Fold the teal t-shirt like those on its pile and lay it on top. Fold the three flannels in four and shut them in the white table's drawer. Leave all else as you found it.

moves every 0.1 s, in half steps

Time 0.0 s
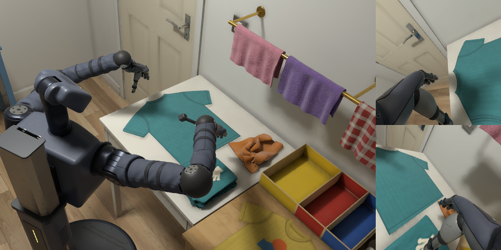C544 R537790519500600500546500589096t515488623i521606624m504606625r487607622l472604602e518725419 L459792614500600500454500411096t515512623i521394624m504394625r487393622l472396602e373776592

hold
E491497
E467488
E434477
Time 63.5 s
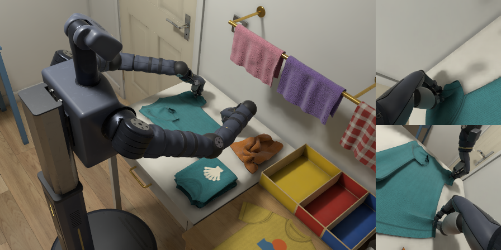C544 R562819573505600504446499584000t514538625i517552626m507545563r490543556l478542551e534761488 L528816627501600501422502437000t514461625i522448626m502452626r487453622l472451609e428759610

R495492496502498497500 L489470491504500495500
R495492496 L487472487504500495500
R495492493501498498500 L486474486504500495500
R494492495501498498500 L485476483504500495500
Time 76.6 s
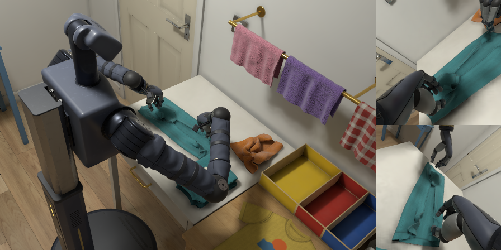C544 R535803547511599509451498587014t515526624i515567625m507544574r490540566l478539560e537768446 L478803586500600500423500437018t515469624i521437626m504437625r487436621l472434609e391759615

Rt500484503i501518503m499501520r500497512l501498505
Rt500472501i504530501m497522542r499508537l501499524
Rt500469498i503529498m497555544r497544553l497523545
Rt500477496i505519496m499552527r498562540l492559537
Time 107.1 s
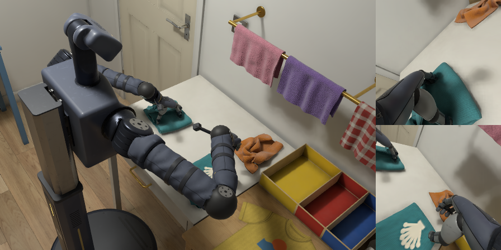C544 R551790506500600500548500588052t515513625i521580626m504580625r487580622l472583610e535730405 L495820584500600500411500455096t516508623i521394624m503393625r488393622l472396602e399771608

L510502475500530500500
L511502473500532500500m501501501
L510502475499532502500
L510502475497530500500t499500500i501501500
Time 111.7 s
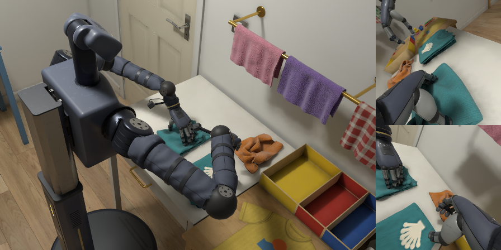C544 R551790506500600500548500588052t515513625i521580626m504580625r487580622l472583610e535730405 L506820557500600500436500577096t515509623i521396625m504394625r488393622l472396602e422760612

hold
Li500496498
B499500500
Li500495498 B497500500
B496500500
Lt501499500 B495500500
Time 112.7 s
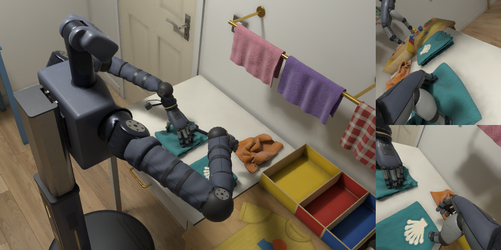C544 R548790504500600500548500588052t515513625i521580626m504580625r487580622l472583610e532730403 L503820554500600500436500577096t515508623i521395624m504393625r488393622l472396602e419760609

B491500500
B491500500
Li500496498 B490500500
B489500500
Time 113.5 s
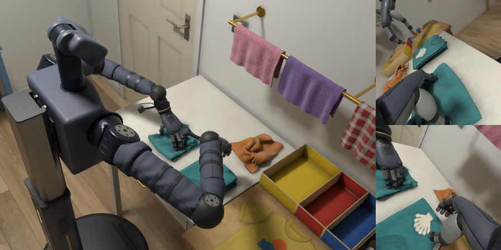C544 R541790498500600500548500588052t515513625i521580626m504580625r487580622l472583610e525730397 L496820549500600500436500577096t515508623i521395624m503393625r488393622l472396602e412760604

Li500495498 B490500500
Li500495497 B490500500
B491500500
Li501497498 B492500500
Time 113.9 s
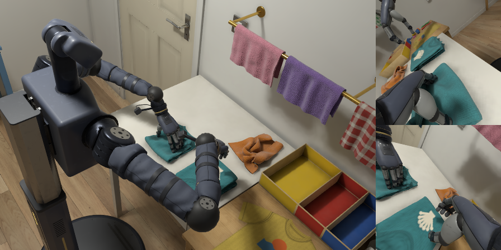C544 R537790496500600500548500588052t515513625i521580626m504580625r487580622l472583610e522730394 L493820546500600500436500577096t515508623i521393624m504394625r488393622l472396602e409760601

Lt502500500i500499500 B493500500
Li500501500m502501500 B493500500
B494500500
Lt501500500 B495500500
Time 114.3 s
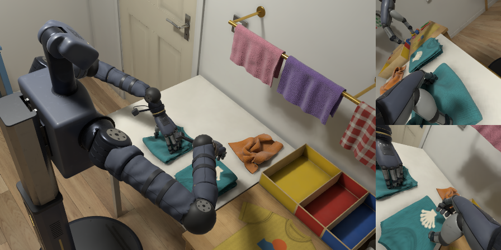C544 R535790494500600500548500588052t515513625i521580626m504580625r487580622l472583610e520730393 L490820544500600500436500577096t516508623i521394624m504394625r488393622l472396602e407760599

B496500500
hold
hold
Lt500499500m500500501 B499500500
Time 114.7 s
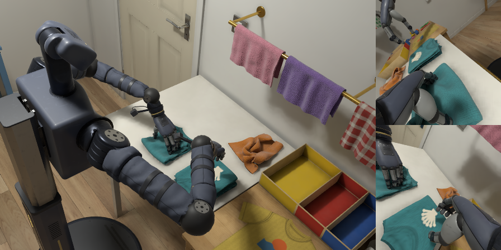C544 R534790493500600500548500588052t515513625i521580626m504580625r487580622l472583610e519730392 L489820544500600500436500577096t516509623i521394624m505394625r488393622l472396602e406760599

hold
B498500500
B497500500
B495500500
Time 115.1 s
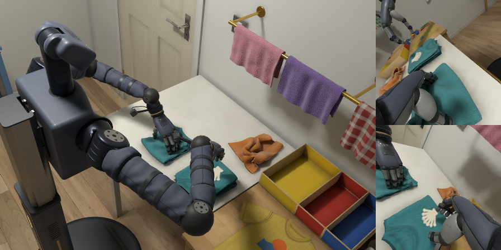C544 R534790493500600500548500588052t515513625i521580626m504580625r487580622l472583610e518730391 L489820543500600500436500577096t516508623i521394624m504394626r488393622l472396602e405760598

B494500500
B493500500
B493500500
B492500500
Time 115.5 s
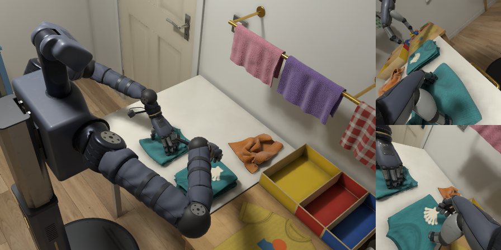C544 R531790491500600500548500588052t515513625i521580626m504580625r487580622l472583610e516730390 L487820541500600500436500577096t516508623i521394624m504393626r488393622l472396602e403760596

B491500500
Lm501501500 B490500500
B490500500
B490500500
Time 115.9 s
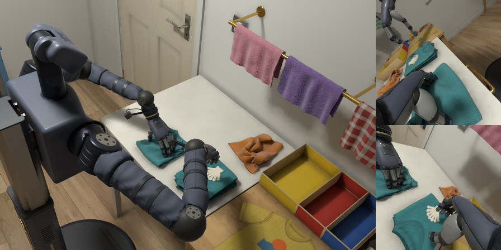C544 R529790489500600500548500588052t515513625i521580626m504580625r487580622l472583610e513730387 L484820539500600500436500577096t516508623i521394624m504394625r488393622l472396602e400760594

B490500500
B489500500
B489500501
B490500501
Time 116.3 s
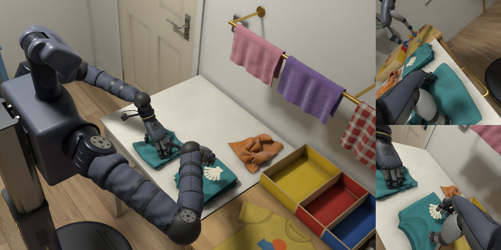C544 R525790486500600500548500588052t515513625i521580626m504580625r487580622l472583610e509730384 L480820536500600500436500577096t516508623i521394624m504394625r488393622l472396602e396760591

Lt501500500 B490500500
B490500500
B491500500
B492500500
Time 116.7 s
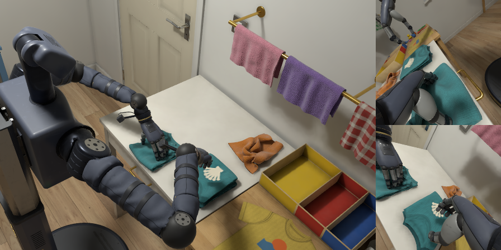C544 R521790483500600500548500588052t515513625i521580626m504580625r487580622l472583610e506730382 L476820534500600500436500577096t516508623i521394624m504394625r488393622l472396602e393760588

B492500500
B493500500
B494500500
B495500500
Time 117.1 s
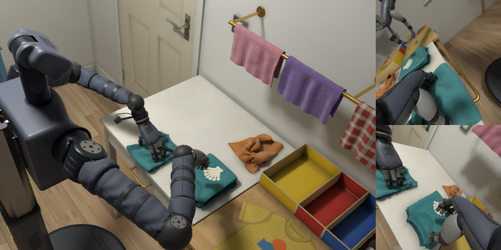C544 R519790481500600500548500588052t515513625i521580626m504580625r487580622l472583610e504730380 L474820532500600500436500577096t516508623i521394624m504394625r488393622l472396602e390760586

B497500500
B498500500
hold
B496500500
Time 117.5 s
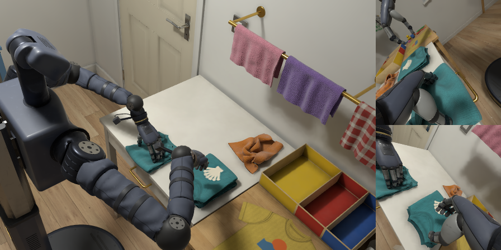C544 R518790481500600500548500588052t515513625i521580626m504580625r487580622l472583610e503730379 L473820531500600500436500577096t516508623i521394624m504394625r488393622l472396602e390760586

B488500500
B482500500
L492502497502502501500m500501500 B485500500
hold
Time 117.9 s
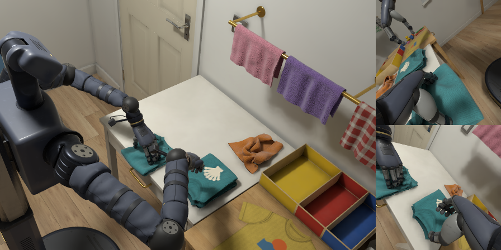C544 R513789477500600501548499588052t515513625i521580626m504580625r487580622l472583610e498730376 L468820527500600500437500577096t516508623i521394624m504394625r488393622l472396602e385760582

hold
hold
hold
Lt499499500m499500500
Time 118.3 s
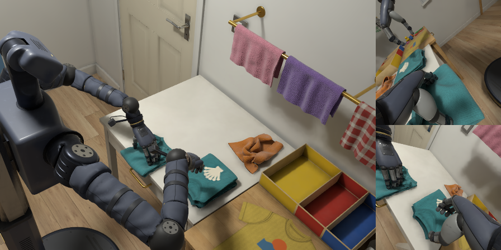C544 R514790477500600500548500588052t515513625i521580626m504580625r487580622l472583610e498730375 L469820527500600500437500578096t517509623i521394624m505394625r488393622l472396602e385760582

hold
Lt499500500m500500501
Lt499500500
hold
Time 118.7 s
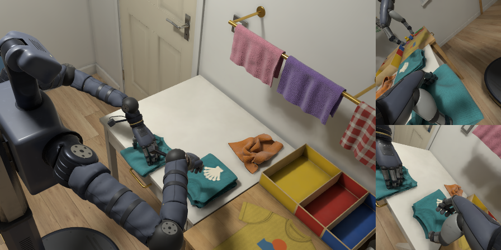C544 R513790477500600500548500588052t515513625i521580626m504580625r487580622l472583610e498730375 L468820527500600500437500578096t516508623i521394624m504393625r488393622l472396602e385760582

hold
L500500500500500500500
hold
hold
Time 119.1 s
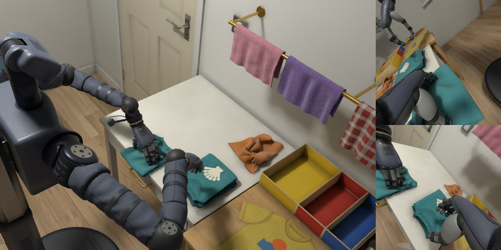C544 R513790477500600500548500588052t515513625i521580626m504580625r487580622l472583610e498730375 L468820527500600499437501578096t516508623i521394624m504394626r488393622l472396602e385760582

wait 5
Lm500500499
hold
hold
hold
hold
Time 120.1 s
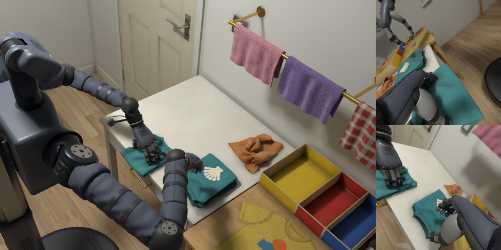C544 R513790477500600500548500588052t515513625i521580626m504580625r487580622l472583610e498730375 L468820527500600500437500578096t516508623i521394624m504394625r488393622l472396602e385760582

L500490500500494500500m500500501
L502480501500490500500
L502476501500488500500t500501500
L502476501500488500500t500503500
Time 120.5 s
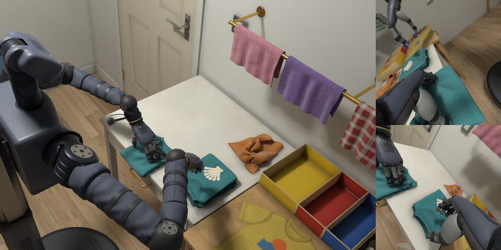C544 R514790477500600500548500588052t515513625i521580626m504580625r487580622l472583610e498730375 L469816527500600500431500573096t515509623i521394624m504393626r488393622l472396602e384759583

L500474500500488500500t500503500
L502476501500488500500t500502500
L500486500500492500500t500501500
L500496500
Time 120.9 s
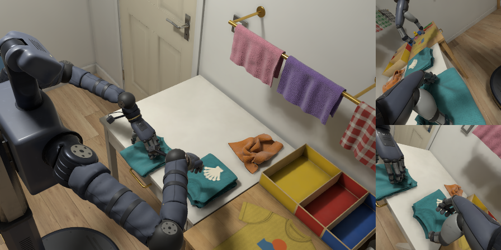C544 R513790477500600500548500588052t515513625i521580626m504580625r487580622l472583610e498730375 L469812527500600500426500568096t515512623i521394624m504393626r488393622l472396602e383757584

hold
hold
hold
L503498500500490500500t500487502i500513502m500508500r500508500l500505503
L504496501500480500500t500483502i500517502m500512500r500512500l500509505
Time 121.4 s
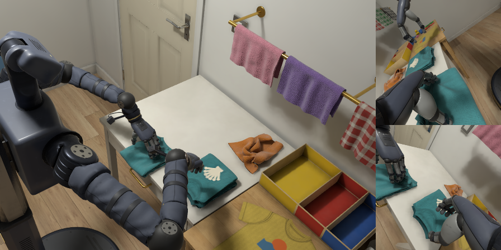C544 R514790477500600500548500588052t515513625i521580626m504580625r487580622l472583610e498730375 L469812527500600500423500564089t515505624i521403625m504398626r488398622l472399604e383758584

L504496501500474500500t500485501i500514501m500511500r500512500l501509504
L504498501500474500500t500490500i500511500m500511500r500512500l501509504
L504496501500474500500t500491500i500510500m500512500r500512500l500508503
L507496501500474500500t500489500i500510500m500512500r500512500l500514502
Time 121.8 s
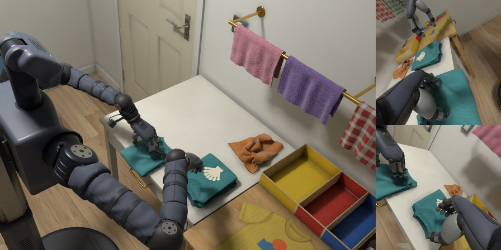C544 R513790477500600500548500588052t515513625i521580626m504580625r487580622l472583610e498730375 L470811528500600500412500547058t515490625i521419626m504414626r488415622l472411609e382759583

L506496499500474500500t500490500i500511500m500512500r500512500l500513500
L504498501500476500500t500491500i500512500m500512500r500512500l500509499
L506496502500476500500t500491500i500513500m500513500r500512500l500509499
L504496501500474500500t500490500i500512500m500513500r500512500l500512500
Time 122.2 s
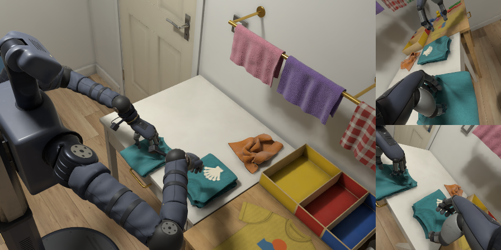C544 R513790477500600500548500588052t515513625i521580626m504580625r487580622l472583610e498730375 L472810528500600499405500530031t515478625i521434626m504430626r488430622l472427609e382762581

L504496501503474500500t500489499i500507499m500512499r500511500l500512500
L506498499502474501500t500495499i500504499m500506499r500505500l500505500
L506496499500476500500t500495500m500503500r500503500l500503500e509508492
L506496502500476500500t500497500
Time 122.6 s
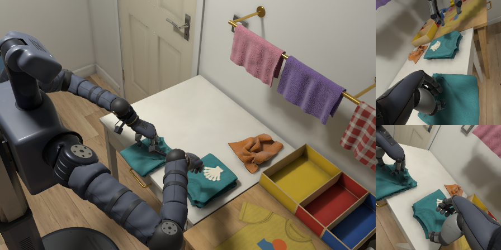C544 R514790477500600500548500588052t515513625i521580626m504580625r487580622l472583610e498730375 L473810528500600500401500511015t515469624i521440625m504439625r488438622l472436609e383765579

L506496502500474500500t500501500
L506498499500474500500t500496498i500503499m500502499
L506498499500474500500t500499500i500500501m500501500
L506496499500476500500i500499501
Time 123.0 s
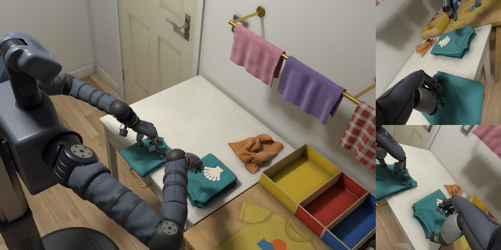C544 R513790477500600500548500588052t515513625i521580626m504580625r487580622l472583610e498730375 L474809528500600500400500494011t515467623i521441625m504440625r488439622l472437609e385768576

L506496499500476500500m500499500
L504498501502474501500
L504498501502474501500
L504496501500474500500
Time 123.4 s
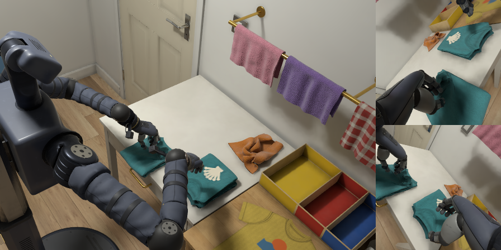C544 R514790477500600500548500588052t515513625i521580626m504580625r487580622l472583610e498730375 L475808529500600500404499472013t515467624i521439626m504439625r488439622l472437609e388771573

L506496499500476500500
L506496502501476498500
hold
L500500500500496500500
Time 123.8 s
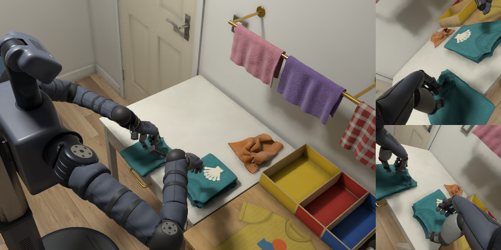C544 R514790477500600500548500588052t515513625i521580626m504580625r487580622l472583610e498730375 L476808529500600500408500460013t515467624i521439626m504439625r488439622l472437609e391773570

hold
hold
L498512499504494498500
L498524496505490494500e499510492
L498528496505490494500
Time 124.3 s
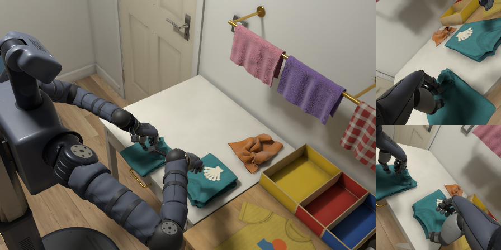C544 R514790477500600500548500588052t515513625i521580626m504580625r487580622l472583610e498730375 L476809529501600501410502457013t515467624i521439626m504439625r488439622l472437609e391774569

L497528498506490492500
L497528495506488492500
L497526495505490494500
L498516499504494495500
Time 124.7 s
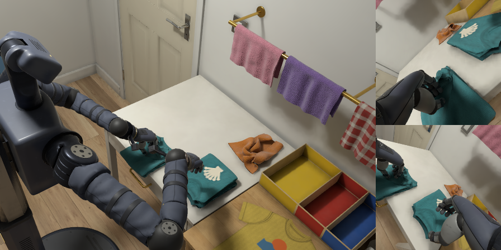C544 R513790477500600500548500588052t515513625i521580626m504580625r487580622l472583610e498730375 L476815528507600506414509450013t515467624i521439626m504439625r488439622l472437609e390778565

hold
L500500500
hold
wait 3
L500502500
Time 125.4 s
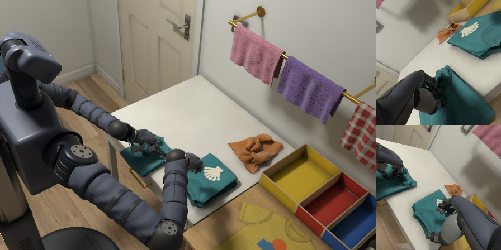C544 R514790477500600500548500588052t515513625i521580626m504580625r487580622l472583610e498730375 L476817528508599507415510449013t515467624i521440626m504439625r488439622l472437609e390779565

hold
L500504500
hold
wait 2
L500502500
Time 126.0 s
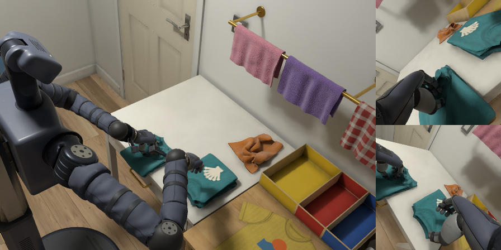C544 R514790477500600500548500588052t515513625i521580626m504580625r487580622l472583610e498730375 L476817528508599507415510449013t515467624i521440626m504439625r488439622l472437609e389779565

hold
hold
L500502500
hold
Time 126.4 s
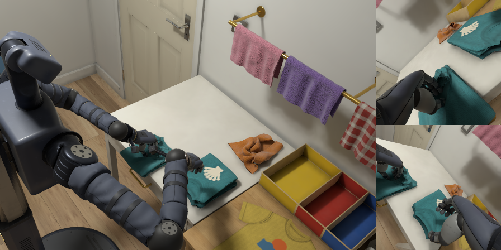C544 R513790477500600500548500588052t515513625i521580626m504580625r487580622l472583610e498730375 L476818528508599507415510449013t515467624i521440626m504439625r488439622l472437609e389779565

hold
hold
L500502500
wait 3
Lt500508500i500492500m500493500r500493500l500493500
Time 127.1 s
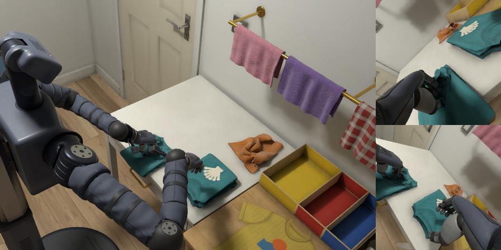C544 R513790477500600500548500588052t515513625i521580626m504580625r487580622l472583610e498730375 L476818528508599507415510449013t515467624i521440626m504439625r488439622l472437609e389779565

L503502502499500502500t500519500i500484500m500485501r500487500l500485500
L505502504498500503500t500529499i500478500m500483501r500482500l499479500
L505500504t501537497i500475500m500480501r500478500l500477498
L505502504499500502500t501539494i500476499m500478500r500474500l500479496
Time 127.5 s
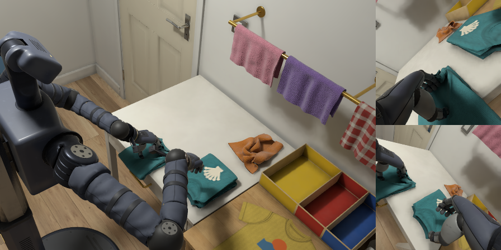C544 R514790477500600500548500588052t515513625i521580626m504580625r487580622l472583610e498730375 L477818528506600506415509449063t515496624i521416626m504420626r488419622l471413609e390779565

L505502504499500502500t501529493i500484499m500480499l501487496
L505500504499500502500t501516495r500490499l501494497
L505500504499500502500t499495502
L506500505498500503500t499485506
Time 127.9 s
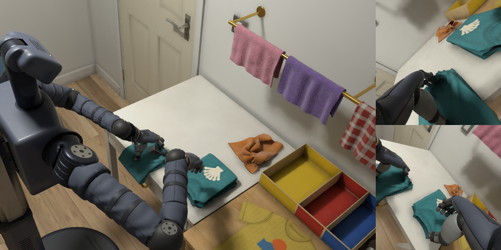C544 R513790477500600500548500588052t515513625i521580626m504580625r487580622l472583610e498730375 L478819529505600505415507449096t516523619i521400625m504400625r488400622l472400605e390778565

L506500505t499484506i500504501m500502500r500506500l500503502
L508500503497500500500t500481505i500509501m500505500l500505503
L506502502497500500500t500476504i500514501m500508500r500506500l500506503
L505502504499500502500t500484503i500509501r500505500l500505502
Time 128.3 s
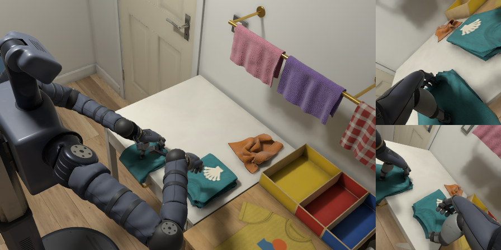C544 R513790477500600500548500588052t515513625i521580626m504580625r487580622l472583610e498730375 L479819530504600503414505448078t515500626i521410626m504405625r488406622l472405607e391778565

L505502504499500502500t500494501i500504500m500504500r500505500l500504502
L506502505499500502500t500502499i500499499r500505500l500503501
L506502505499500502500t500504499i500497499
L506502505t500504499r500502500l500501500
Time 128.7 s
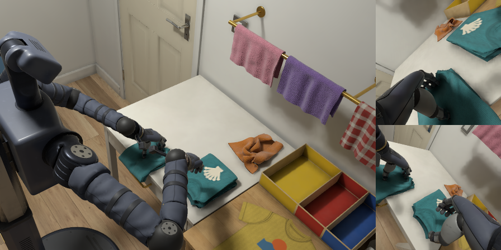C544 R513790477500600500548500588052t515513625i521580626m504580625r487580622l472583610e498730375 L480819530502600502414503448071t515497626i521413626m504409625r488411622l473411609e392778565

L505502504i500499500r500502500l500501500
L505502504499500502500t500502499
L505502504i500499500l499498499
L506502505t500501500
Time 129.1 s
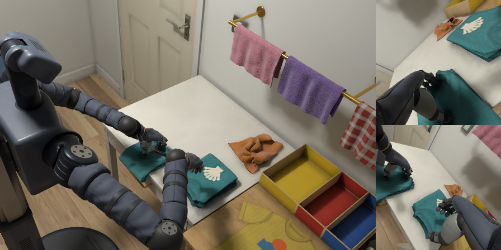C544 R513790477500600500548500588052t515513625i521580626m504580625r487580622l472583610e498730375 L481819531501600501414501448077t515502625i521411626m504409625r488413622l474416611e393777565

L506500505r500501500
L506500505500500500500
L506502502t500499500
L506502502499500502500
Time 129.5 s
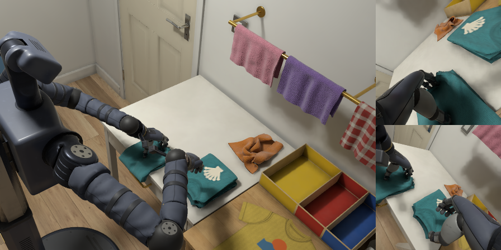C544 R513790477500600500548500588052t515513625i521580626m504580625r487580622l472583610e498730375 L482819532501600501414501448080t515505625i521410626m504409625r488414622l473416611e393777565

L506502505
L506502505
L506502505500500500500
hold
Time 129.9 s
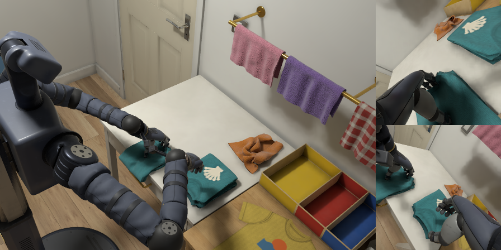C544 R513790477500600500548500588052t515513625i521580626m504580625r487580622l472583610e498730375 L484820533500600500414500448081t515506624i521410626m504409625r488414622l473416611e394777564

hold
L502500501500500500500
hold
hold
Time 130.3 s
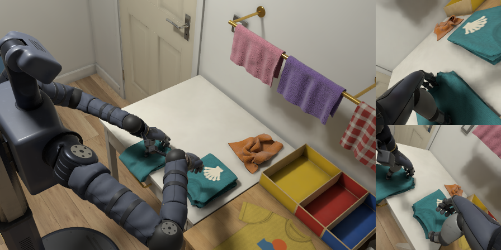C544 R513790477500600500548500588052t515513625i521580626m504580625r487580622l472583610e498730375 L484820533500600500414500448081t515505624i521410626m504409625r488414622l473415610e395777564

hold
L499484502501500498500
L498470503502500497500
L498466503504500495500
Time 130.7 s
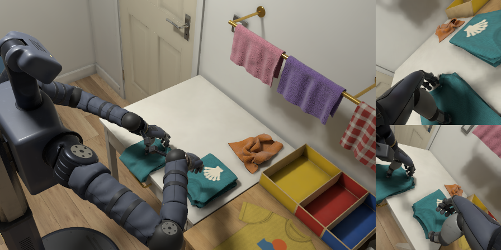C544 R514790477500600500548500588052t515513625i521580626m504580625r487580622l472583610e498730375 L484816534501600501414501448079t515504625i521410626m504409625r488414622l473415610e395776565

L495468503504500495500t500501500i500492500m500493500r500487500l500490497
L488470506505504494500t500503500i500490500m500491500l499484494
L483474509506508492500r500489500
L473476515509508492500l499493497
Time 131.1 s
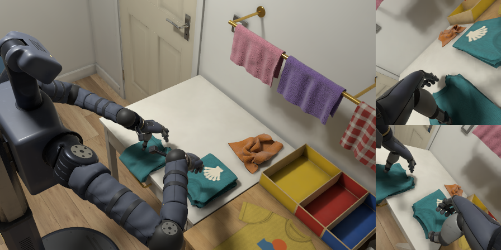C544 R514790477500600500548500588052t515513625i521580626m504580625r487580622l472583610e498730375 L481809535506600505413508452091t515507625i521400626m504400625r488401622l472400605e392774568

L464478520509508492500r500498500
L453480524509510492500e446484536
L444480529507510491500e435480540
L434482535507510491500
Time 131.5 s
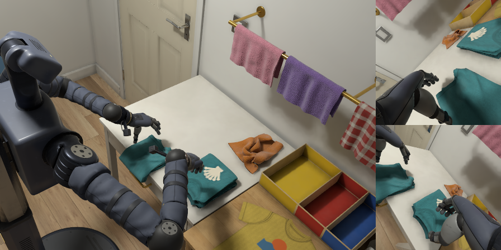C544 R514790477500600500548500588052t515513625i521580626m504580625r487580622l472583610e498730375 L472805540513599511411516458092t515507625i521400626m504400625r488400622l472400605e381771575

L427488537508508493500
L421488542508508493500
L422490540508508493500
L449494526505506497500
